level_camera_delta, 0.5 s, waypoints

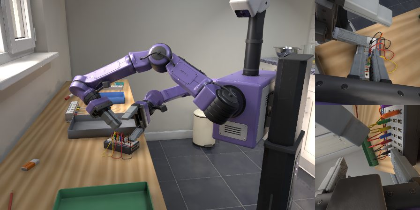R -104 372 931, -42 28 -86, 17 96 23, 89. L -158 368 959, 69 62 -36, -46 -1 -89, 14. Camera 459, 0 29 96, 100 0 0

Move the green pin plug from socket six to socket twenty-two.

R498516498502500497505 L491523491497500494500
